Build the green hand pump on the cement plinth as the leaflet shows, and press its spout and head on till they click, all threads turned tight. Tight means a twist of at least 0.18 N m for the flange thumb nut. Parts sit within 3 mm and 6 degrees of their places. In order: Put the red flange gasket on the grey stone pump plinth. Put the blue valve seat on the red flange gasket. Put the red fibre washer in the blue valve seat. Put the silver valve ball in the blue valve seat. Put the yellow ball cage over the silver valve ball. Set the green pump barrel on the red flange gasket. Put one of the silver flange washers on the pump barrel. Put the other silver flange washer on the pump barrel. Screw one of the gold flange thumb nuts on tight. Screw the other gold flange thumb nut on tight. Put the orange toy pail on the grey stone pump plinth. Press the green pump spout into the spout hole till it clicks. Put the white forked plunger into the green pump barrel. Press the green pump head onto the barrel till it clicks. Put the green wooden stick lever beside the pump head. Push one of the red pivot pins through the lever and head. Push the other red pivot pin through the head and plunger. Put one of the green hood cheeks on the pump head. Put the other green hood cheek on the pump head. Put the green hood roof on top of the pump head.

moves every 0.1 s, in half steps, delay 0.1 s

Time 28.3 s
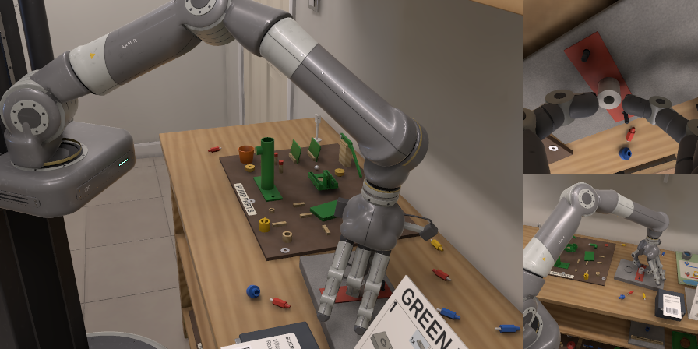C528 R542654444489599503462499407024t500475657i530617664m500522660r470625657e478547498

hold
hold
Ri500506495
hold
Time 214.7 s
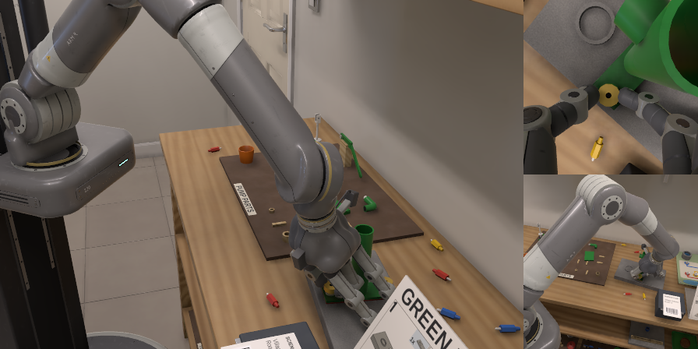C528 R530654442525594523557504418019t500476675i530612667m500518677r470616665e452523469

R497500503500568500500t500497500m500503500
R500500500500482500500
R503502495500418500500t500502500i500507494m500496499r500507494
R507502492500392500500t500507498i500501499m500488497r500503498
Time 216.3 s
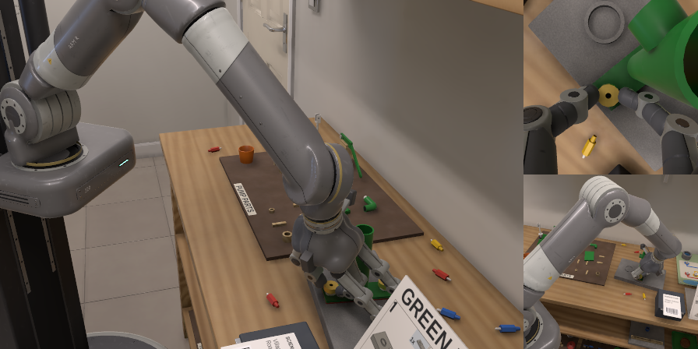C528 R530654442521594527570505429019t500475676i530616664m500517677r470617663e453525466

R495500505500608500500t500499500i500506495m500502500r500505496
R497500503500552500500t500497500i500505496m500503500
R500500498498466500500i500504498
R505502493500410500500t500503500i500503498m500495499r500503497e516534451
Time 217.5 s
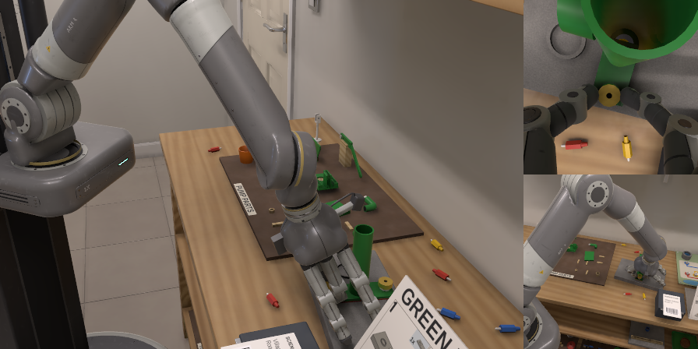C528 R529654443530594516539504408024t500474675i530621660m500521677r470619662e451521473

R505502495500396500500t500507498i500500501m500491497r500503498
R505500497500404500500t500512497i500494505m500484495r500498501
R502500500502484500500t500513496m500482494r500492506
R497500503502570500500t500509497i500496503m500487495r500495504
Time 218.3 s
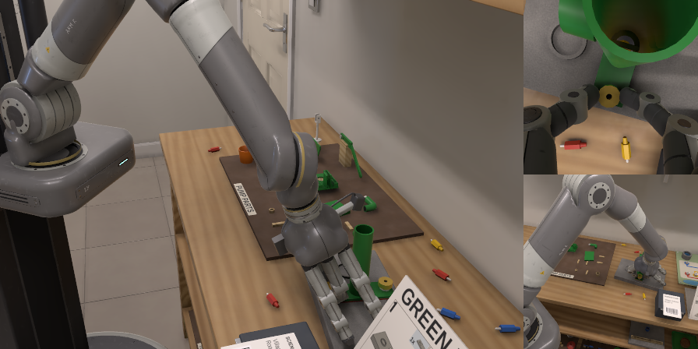C528 R529654443531594515534504406023t500475675i530620661m500521677r470621661e451520473

R505502493500404500500t500503499i500504497m500494499e518540451
R505502495500390500500t500509498i500501499m500487496r500499500
R502500500500446500500t500514496i500496503m500481493r500496503
R498500502500540502500t500512496i500492506m500483494r500496503
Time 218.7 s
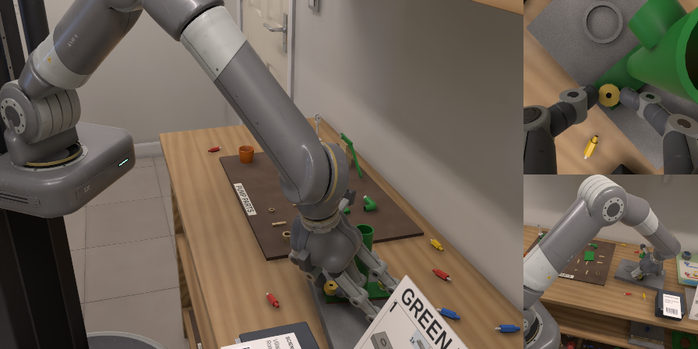C528 R530654442517594530582504443019t500475675i530620661m500518676r470616665e454528464

R493500504500596500500t500505498i500498502m500493498r500501500
R495500505500606500500t500499500i500504497m500502501r500506495
R495500503500586500500t500498500m500502500
R497500503500546500500m500502500r500503497
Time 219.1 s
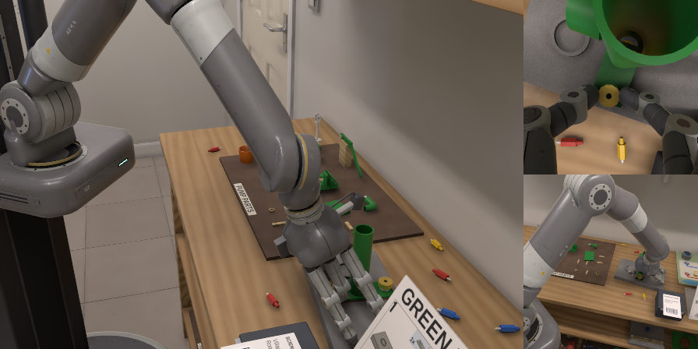C528 R529654442532594513527504404022t500474675i530620661m500520677r470617663e451520475

Rr500499501
hold
hold
R502500500500454500500r500500501
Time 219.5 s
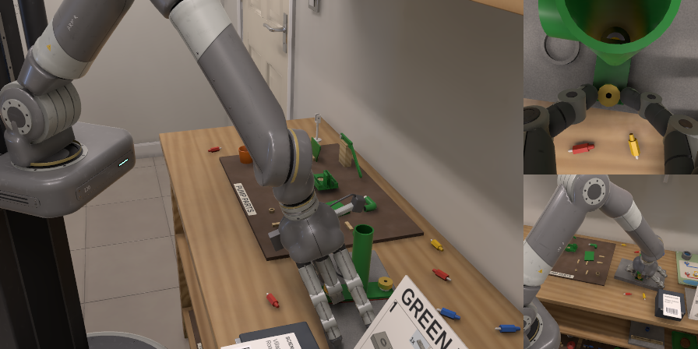C528 R529654442532594511521504402024t500473675i530621661m500521677r470617664e451519477

R505500497500410500500t500501500i500504496m500503501r500508493
R507502492502392500500t500504501
R507500496502394500500
R502500500500466500500t500501500i500503497m500499500
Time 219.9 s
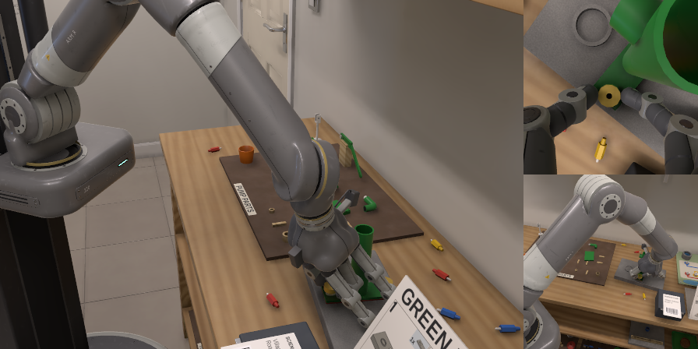C528 R530654442517594530582504442025t500474676i530621660m500522677r470621661e454528464

R498502500500556500500t500504498m500493498r500503497
R495502503500600500500t500503498i500504496m500495499r500503497
R495500505500606500500t500501499i500505496m500500501r500504496
R496500501500552500500t500498500m500504501r500503497
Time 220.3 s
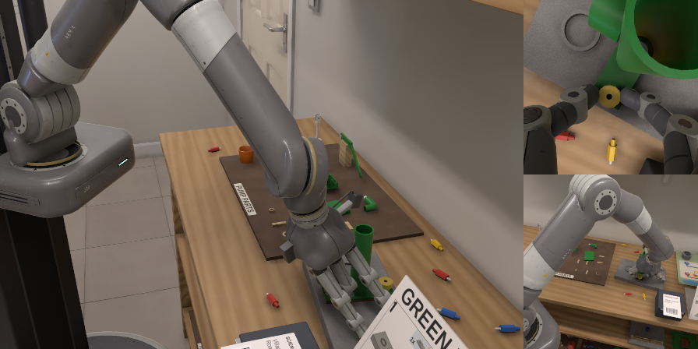C528 R530654442530594517537505407022t500475675i530621660m500520677r470620661e451521473

R500500498500466500500m500505501
R505502493500410500500t500503500i500501499m500495499
R507502494500390500500t500509498i500496504m500486496r500501499
R504502499500428500500t500514496i500493506m500480493r500497502
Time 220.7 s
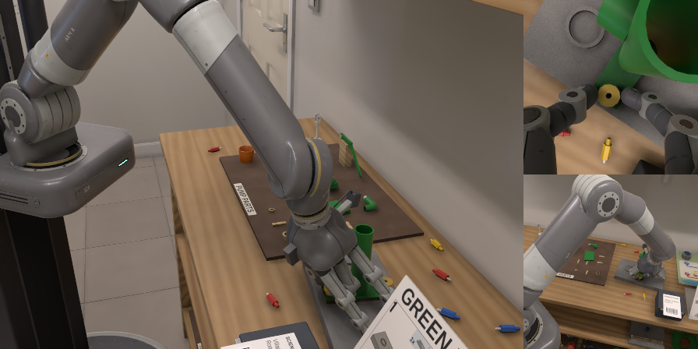C528 R530654442519594528577504436022t500474676i530624658m500520677r470619662e453526465

R500500500500518502500i500493506r500494504
R495500503500586500500t500507498i500498502m500491497r500499501
R495500505500606500500t500501500i500504496m500501500r500506496e485456565
R497500503500580500500t500498500m500503500
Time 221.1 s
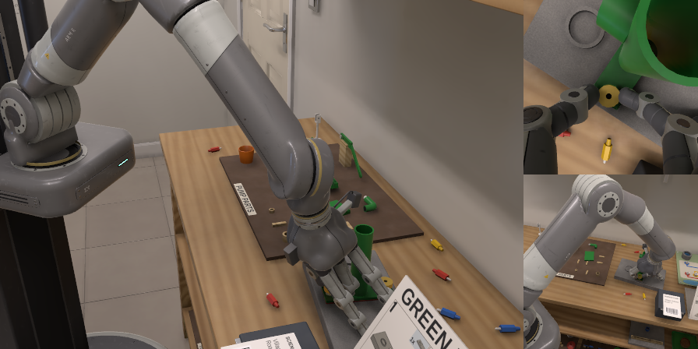C528 R530654442529594519544504410020t500475676i530619662m500519677r470613667e451522471

R500500500500500500500t500498500
R503500495500428500500t500502499i500503497m500499500r500509492
R507502492500394500500t500508498i500498502m500490498r500506495
R505500497500402500500t500513496i500494505m500483495r500501499
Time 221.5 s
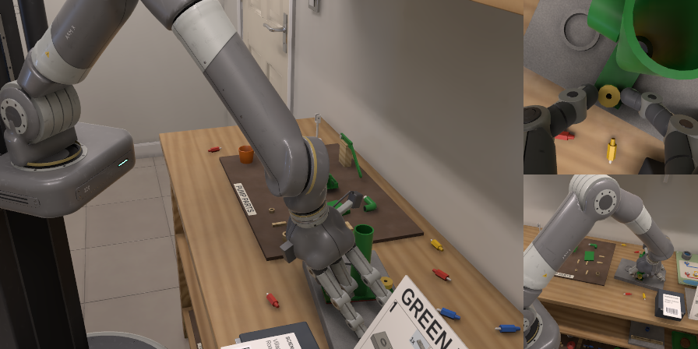C528 R530654442521594527571504430022t500474676i530623658m500520677r470619662e452526466

R500500500502482500500t500515495i500492506m500482494r500495504
R497500503502566500500t500510497i500496503m500488496
R493500506500602500500t500503499i500502498m500497499r500500501
R495500505500602500500t500499500i500506496m500501500r500504497
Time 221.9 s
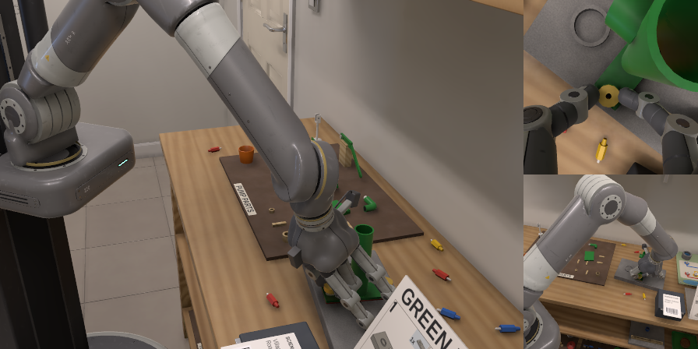C528 R530654442527594521551504414020t500475676i530617663m500518677r470616664e451523469

R498500502500536500500t500497500i500505496m500502500
R502500498500450500500t500499500i500505496m500503501r500506495
R505502495500402502500t500505499i500501499m500493499r500506495
R505502495500390500500t500511497i500499501m500486496r500501499
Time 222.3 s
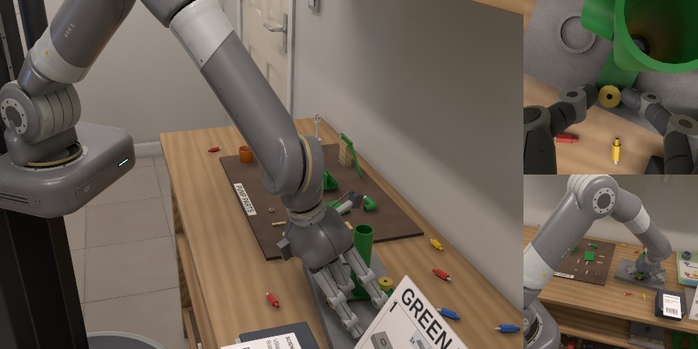C528 R530654442523594525565504424023t500474676i530621660m500520677r470620661e452524467

R504500499500446500500t500515495i500495504m500481493r500495504
R498500502500538500500t500513495i500493506m500483493r500492506e497484523
R495500505500594500500t500506498i500498502m500493497r500498502
R495500505500608500500t500499500i500504497m500502500r500504496
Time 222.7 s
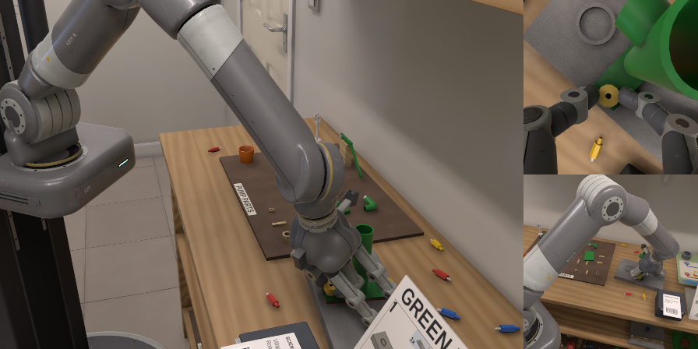C528 R530654442525594523558504419019t500476675i530616665m500518677r470615665e452523469

R497500503500568500500t500497500m500502500r500506495
R500500500500484500500m500503500
R503500495500418500500t500502500i500506495m500497500r500505496
R507502494500392500500t500508498i500502498m500489497r500498501
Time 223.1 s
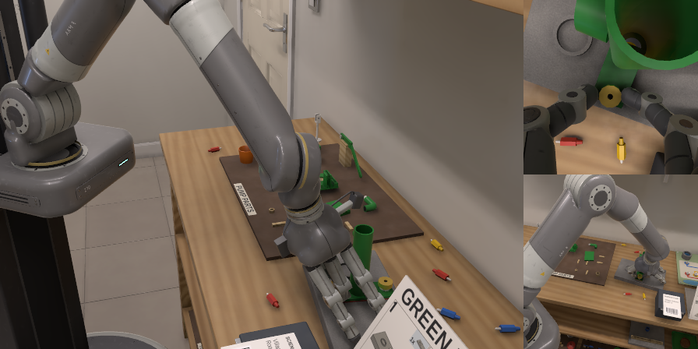C528 R530654442525594523558504419024t500473675i530620661m500521677r470621660e451523468

R505500497500416500500t500513496i500497502m500482494r500492506
R500500500502502502500t500514495i500492506m500482493r500492506
R495500503502578502500t500509497i500497502m500490496r500497502
R493500506500604500500t500502500i500506496m500499500r500504497
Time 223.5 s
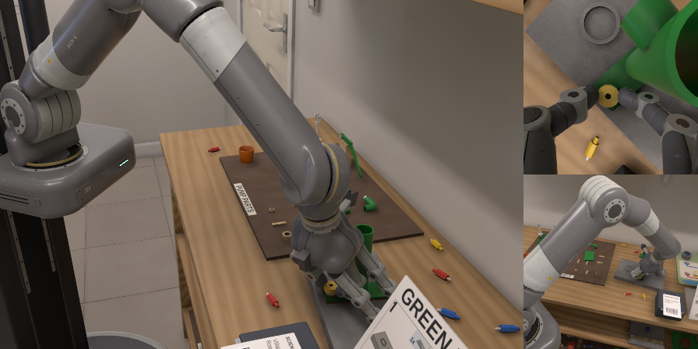C528 R530654442523594525564505424019t500475675i530611668m500518676r470615665e452525467

R495500505500592500500t500498500m500502500r500506496
R498500500500520500500i500510493m500502500
R502500498498440500500t500501500i500510492m500501501r500506495
R507502494500400500500t500506499i500505495m500492498r500502498
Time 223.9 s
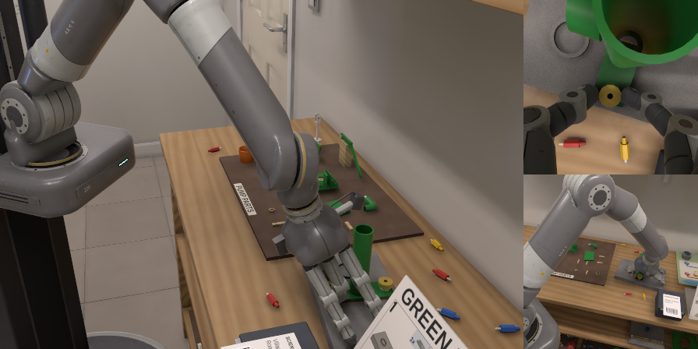C528 R530654442527594521552504415024t500474675i530620661m500521677r470622660e451522469

R505500497502394500500t500511497i500497502m500485495r500497502
R502500500500464500500t500514495i500492506m500481493r500492506
R498500500500556500500t500511496i500494505m500485494r500494505e493474532
R493500504500602500500t500504499i500501499m500495499r500503498
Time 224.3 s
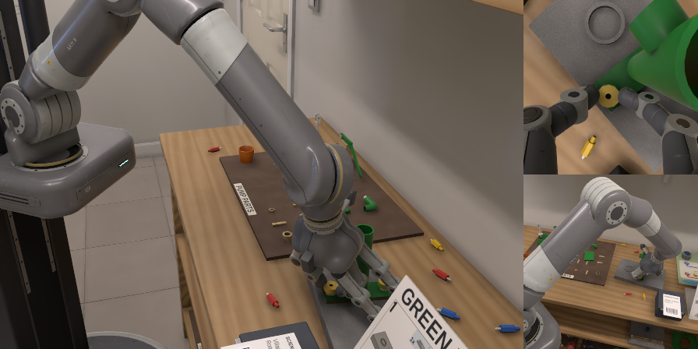C528 R530654442521594527570504429019t500476675i530616664m500518677r470612667e452525466

R495500505500606500500t500499500i500506495m500502500r500509493
R497500503500552500500t500497500m500503500
R500500498500466500500t500498500m500502500
R505502493500410500500t500503499i500503498m500495499r500505495
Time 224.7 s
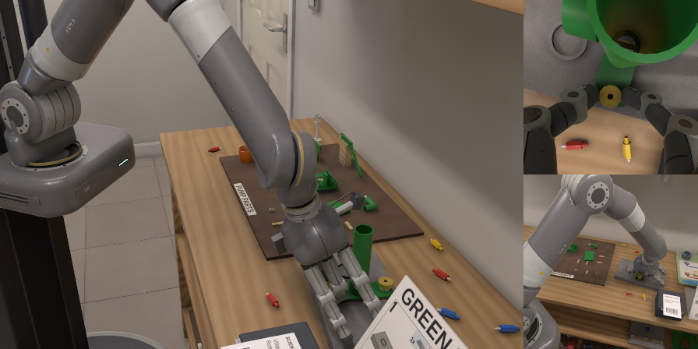C528 R530654443529594519545504411025t500474675i530621659m500522677r470620661e451522471

R507502494500390500500t500509498i500496503m500487497r500500499
R504500499500430500500t500514496i500492506m500481494r500496503
R498500502502520502500t500514496r500494505
R495500503500588500500t500507498i500499501m500491497r500499501
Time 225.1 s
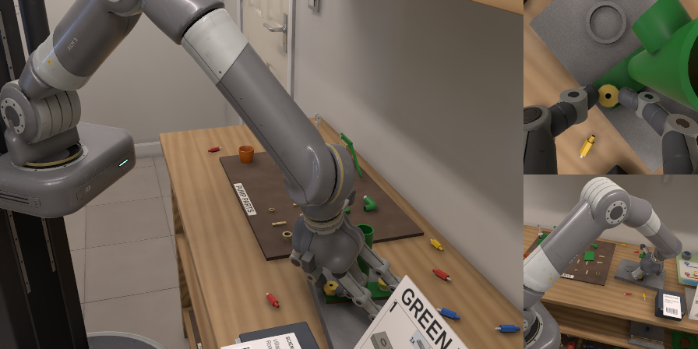C528 R530654442519594529576505435019t500475675i530616664m500517677r470614666e453526464

R495500505500606500500t500500499i500506496m500501500r500505496
R495500505500594500500t500498500m500502500r500506495
R497500503500554500500t500498500m500502500
hold
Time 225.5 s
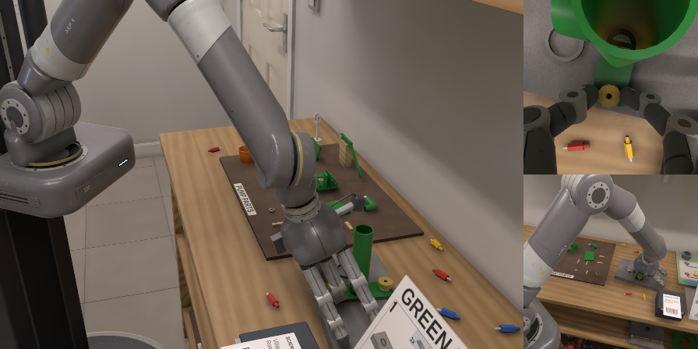C528 R529654443532594512523504403024t500474675i530622659m500521677r470616664e450519475

R500502498500502500500
hold
R500500500500488500500i500500499
R504500499500448500500
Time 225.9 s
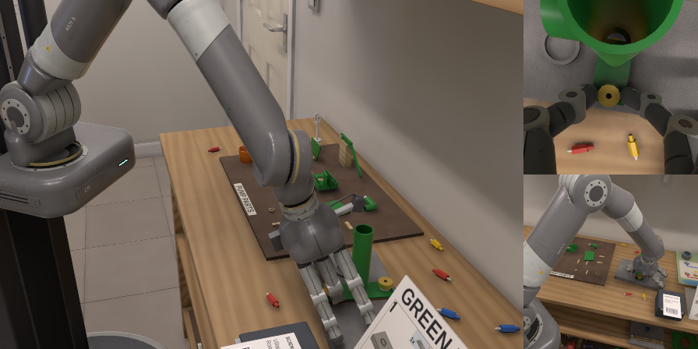C528 R529654442532594512525504403024t500473675i530622660m500521677r470616665e450519474

R505500497500412500500t500503500i500503497m500503501r500509492
R507500494500394500500t500504500
R505500497500404502500
R502500498500484502500t500502499m500497499r500505495
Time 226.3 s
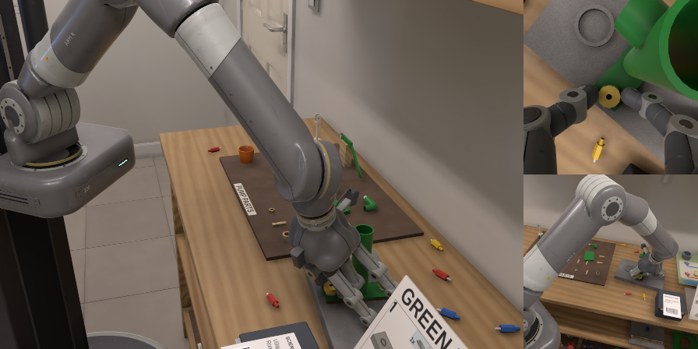C528 R530654442516594530582504443025t500474676i530625657m500522677r470620661e453528463

R496502501502568500500t500504498i500498502m500493498r500504496
R493500504500604498500t500504498m500496499r500505496
R495500503500602500500t500501500i500499501m500501501
R498500502500536500500t500498501i500501499m500505502e500486529
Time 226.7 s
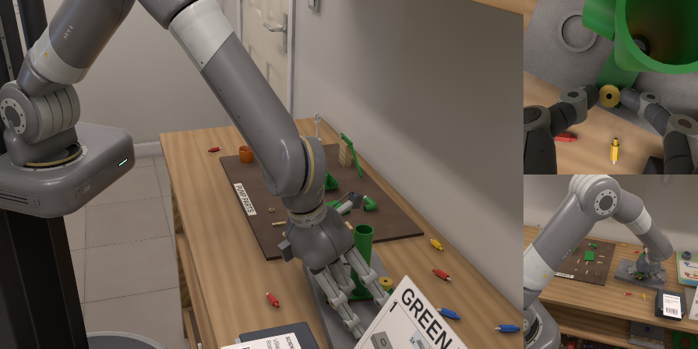C528 R530654442531594516534505406022t500475675i530623658m500520677r470621660e450520472

R502500498500450500500m500503502r500503497
R507502492500402500500t500503499i500499501m500493498r500501499
R507502494500390500500t500510497i500493506m500485495r500497503
R504502499500446500500t500514495m500481492r500494505
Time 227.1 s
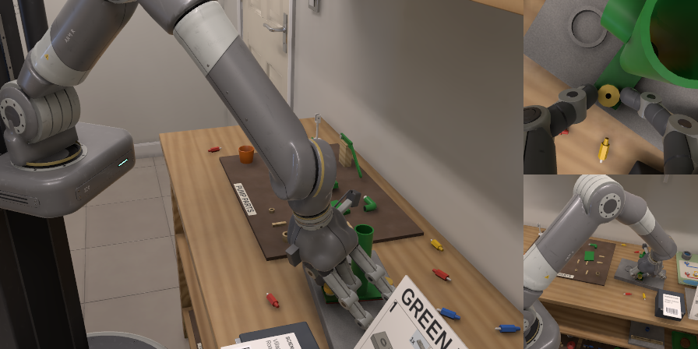C528 R530654442518594529579504439022t500474676i530623659m500519677r470621660e453527464

R498500500500538500500i500493506m500483494r500492506
R493498504500594500500t500506498i500500499m500493498r500498502
R493500506500606500500t500499500i500505496m500501500r500504497
R497500503500566500500t500497500m500502500
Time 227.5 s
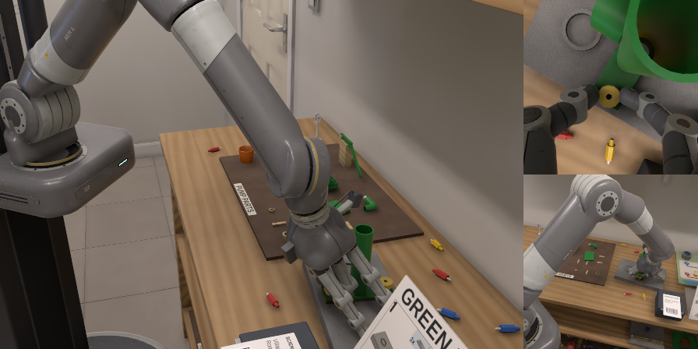C528 R530654442530594517539504408021t500475675i530618662m500519677r470617663e450521471

R500500498500482500500r500504497
R503500495500416500500t500502500i500502498m500497500r500504496
R505502495500392500500t500508498i500498501m500488497r500501499
R505500497500416502500t500513496i500494505m500482493r500496503
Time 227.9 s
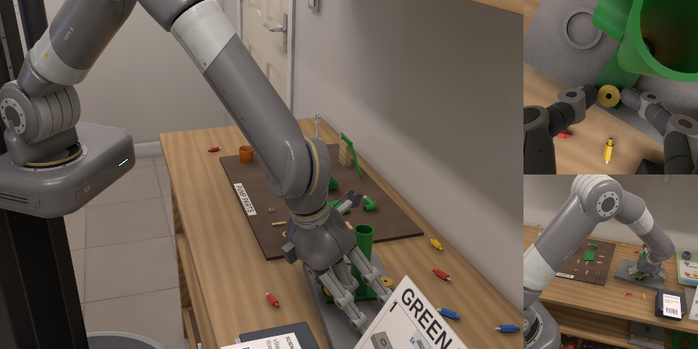C528 R530654442520594527574504432022t500474675i530621660m500519677r470622659e452526464

R500500502500500502500t500513496i500492506m500482493r500492506
R495500503500578500500t500508498i500498502m500489496r500496503
R493498506500606498500t500502500i500504496m500499500r500503498
R495500505500594500500t500498500i500509493m500502500r500506495
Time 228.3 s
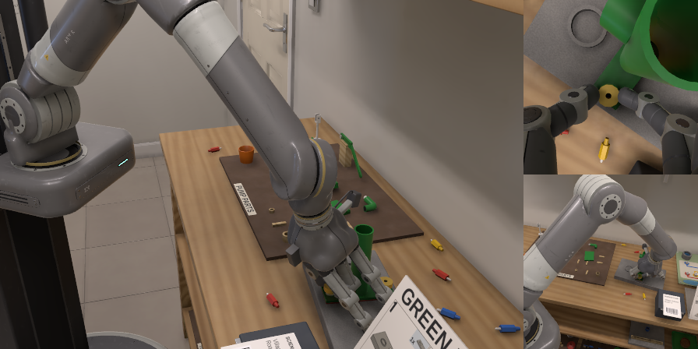C528 R530654442528594519547504412020t500475675i530612667m500518677r470617663e450522469

R500500502500518500500t500497500m500502500
R504500499500440500500t500501500i500511491m500501501r500504496
R505502493502400500500t500506499i500506495m500491498r500504497e519542447
R505500495502394500500t500512497i500499500m500484495r500501499
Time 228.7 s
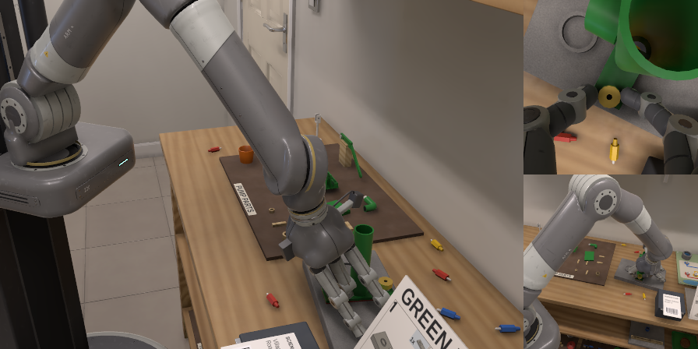C528 R530654442522594526568504427022t500474676i530622659m500520677r470620662e452525466

R502500500500464500500t500514495i500493506m500481492r500495504
R498500500500556500500t500511496i500493506m500484494
R495500505500600500500t500504498i500500501m500495498r500499501
R495500505500606500500t500499500i500505496m500502500r500504497
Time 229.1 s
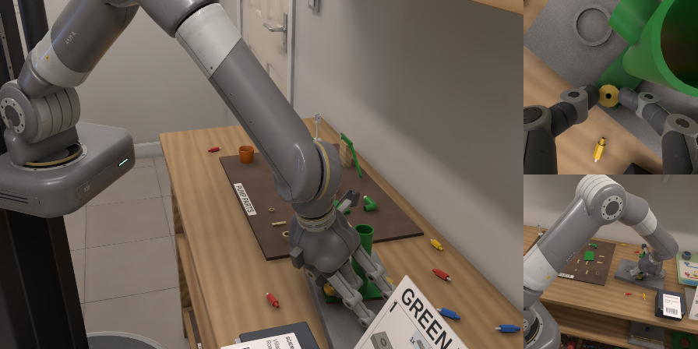C528 R530654442527594522554504416019t500475675i530616664m500518677r470616664e451523468

R497500503500552500500t500497500m500503500r500505496
R500500500500466500500
R505502495500410500500t500502500i500504496m500495499r500505496
R507502494500390500500t500508498i500499500m500487496r500500499
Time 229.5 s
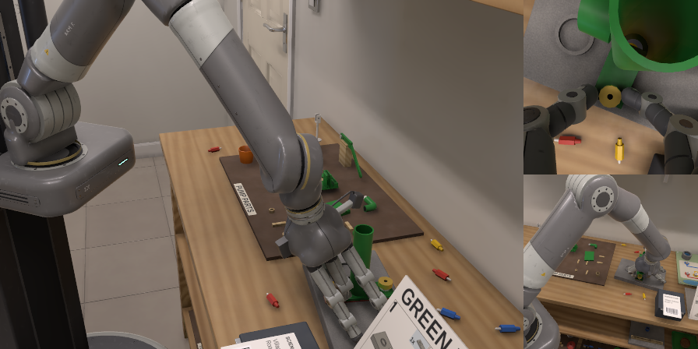C528 R530654442525594524561504421024t500473675i530621660m500520677r470621661e451524467

R504500499500430500500t500513496i500495504m500481493r500496503
R498500500500522502500t500513496i500493505r500492506
R495498503500588500500t500507498i500499501m500491497r500499501
R493498506500606500500t500501500i500506496m500501500r500507495
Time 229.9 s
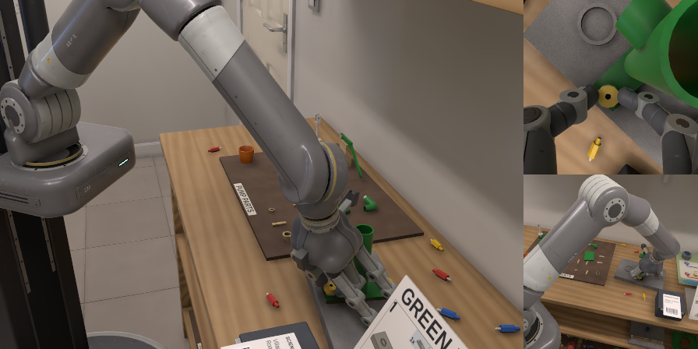C528 R530654442524594524561504421019t500475675i530611668m500517676r470611668e451524467

R495498503500580500500t500498500m500502500
R500500500500502500500
R503500497500430500500t500501500i500508493m500499500r500508493
R505502495500396500500t500507498i500505496m500490497r500504496
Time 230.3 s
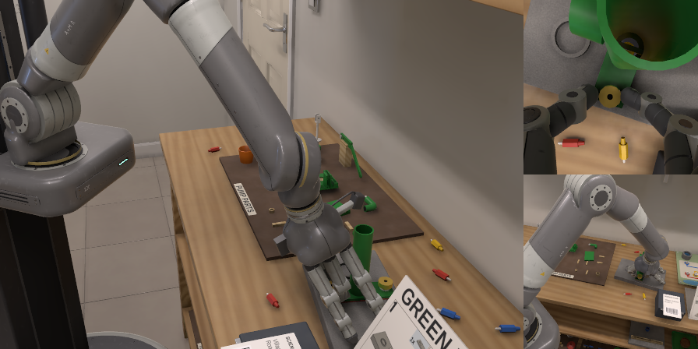C528 R530654442526594522554504416024t500474675i530618663m500520677r470619662e451523468

R505500497502402500500t500512497i500499500m500484495r500499500
R500500500502482500500t500514496i500494505m500482494r500494505
R496500501500568500500t500509497m500487495
R493498504498604500500t500503499i500501499m500497499r500503497
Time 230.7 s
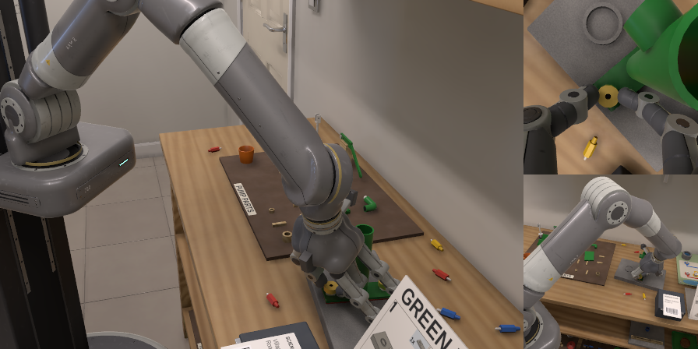C528 R530654442522594526567504426019t500475675i530617664m500518677r470614666e451525465

R495500505500604500500t500498500i500504496m500502500r500506495
R498500502500536500500i500505496
R500500498500452500500i500507494m500503501r500507494
R505502493500404500500t500504499i500507494m500493498r500508493
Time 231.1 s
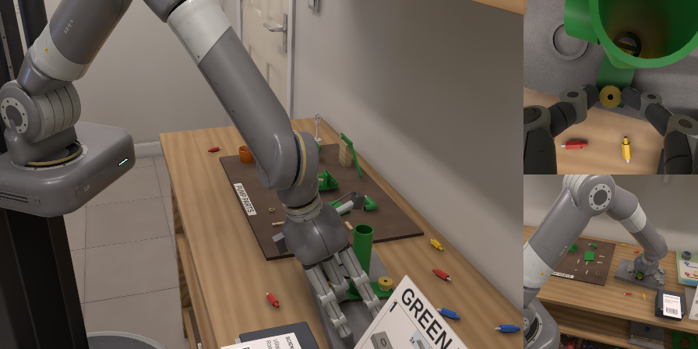C528 R530654442528594520548504412024t500474675i530618663m500521677r470616665e450522469

R505500495500390500500t500510497i500501499m500485495r500504497e525552447
R504500499500446500500t500514496i500496503m500480493r500499501
R498500502502540500500i500495504m500483494r500496503
R495498505500596500500t500506498i500499500m500493498r500498502
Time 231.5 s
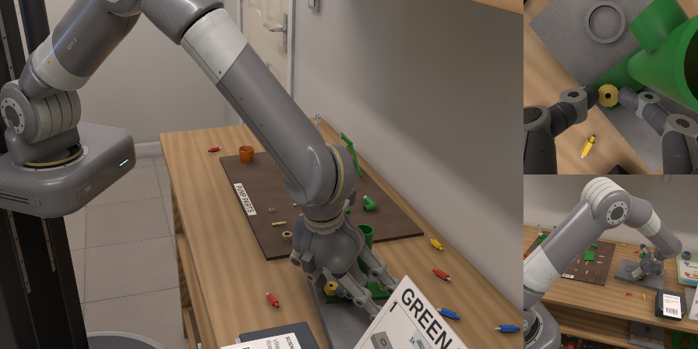C528 R530654442520594528573504431019t500475675i530614666m500517677r470616664e452526464

R495500507500608500500t500499500i500505496m500502500r500501499
R497500505500588500500t500498500m500502500r500503498
R498500502500544500500i500507495m500502500
R500500500500512500500
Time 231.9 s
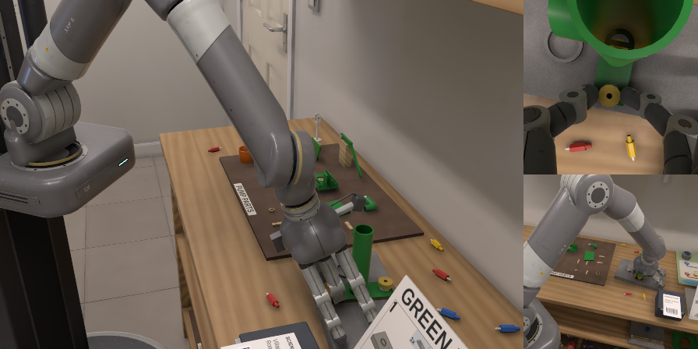C528 R529654442532594512522505403024t500474675i530616664m500521677r470616664e450519474

hold
hold
R502500500500456500500
R503502497500412500500t500501500i500506495m500500501r500507494
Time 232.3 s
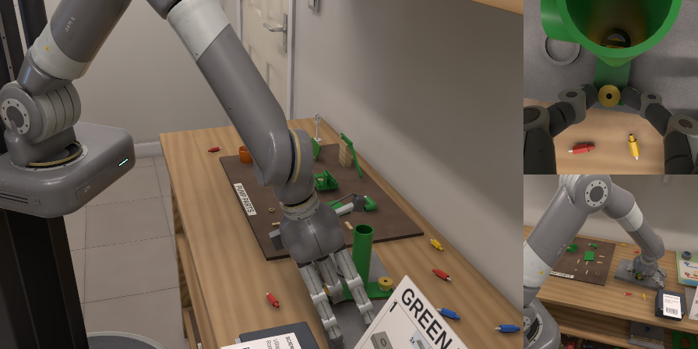C528 R530654443531594515534504406025t500473675i530619662m500522677r470618663e450520472

R505502493500394500500t500504501m500502501
R505500497500394500500
R502500500500464500500t500501500m500499500
R496502499502554500500t500504498i500499501m500492498r500499500
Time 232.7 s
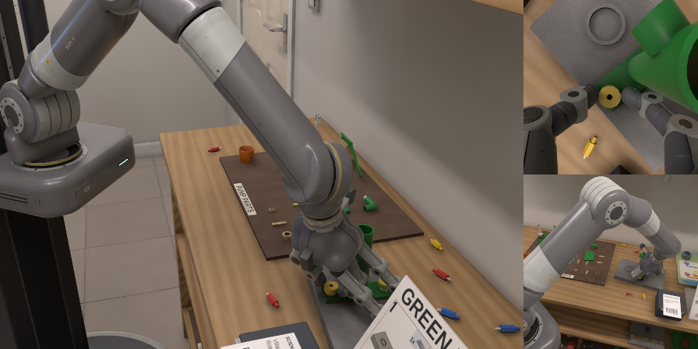C528 R530654442517594530581504441024t500474677i530624657m500522677r470624658e452527463

R492502502500600500500t500503498i500499501m500494499r500499500
R495500505500608500500t500501499i500499500m500500499r500500499
R498500502500552500500t500498500i500501499m500505501r500502498
R500500498500466500500m500506501
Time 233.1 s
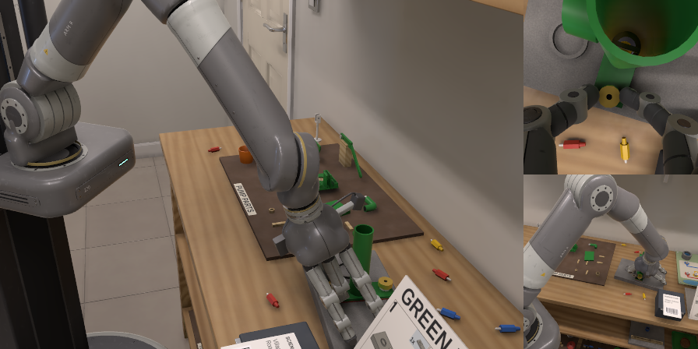C528 R530654443531594515532504405024t500475675i530621660m500522677r470623658e449520472

R503502493500410500500t500503499i500503498m500494499r500500501
R507502494500390500500t500509498i500499501m500485496r500497503
R504500499500430500500t500512497i500494505m500481494r500493506
R500502502500520500500t500512496i500493506m500483494r500493506
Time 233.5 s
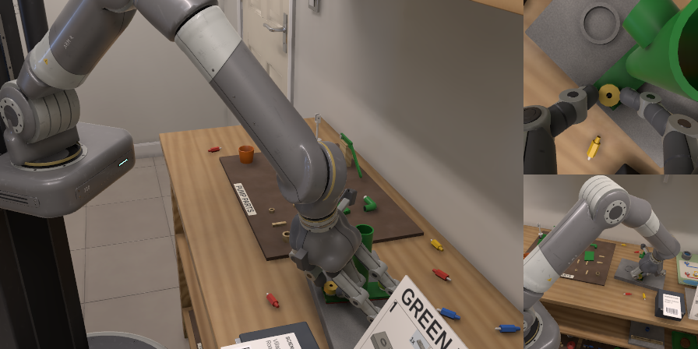C528 R530654442517594530582504443021t500474676i530621660m500518677r470621660e452528462

R495500505500586500500t500507498i500497502m500492497r500498502e488462548
R495500505500606500500t500501500i500504497m500501500r500504497
R497500505500582500500t500498500m500502500r500505496
R500500500500502500500i500506495m500502500
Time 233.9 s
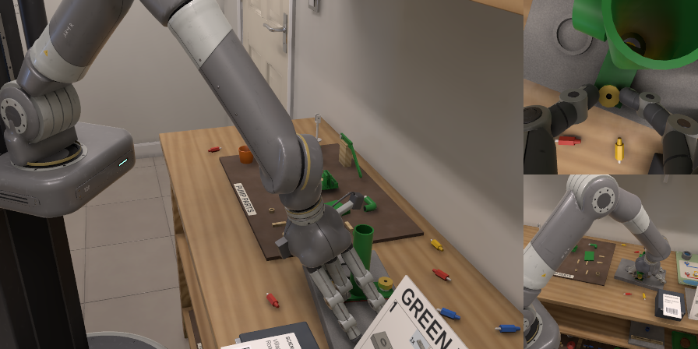C528 R530654442531594514532504405022t500475676i530618663m500520677r470622660e450520472

R503500497500428500500t500501500i500506494m500499500r500503497
R507502492500394500500t500507498i500503498m500490497r500499500
R505502497500402500500t500513496i500498502m500482494r500495504
R500500500502482500500t500514495i500494505m500482493r500492506
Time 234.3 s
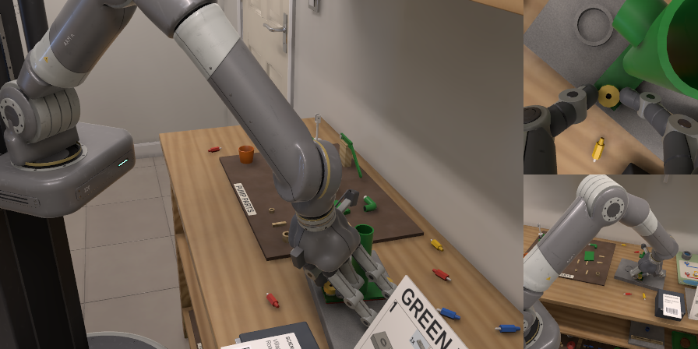C528 R530654442517594530582504443020t500475675i530620661m500518676r470619662e452528462

R497500503502568500500t500510497i500494505m500488496r500496503
R493498506500604500500t500503499i500501500m500497499r500503497
R495500505500602500500t500498500i500504496m500502500r500509493
R498500502500536500500t500497500i500505496m500502500
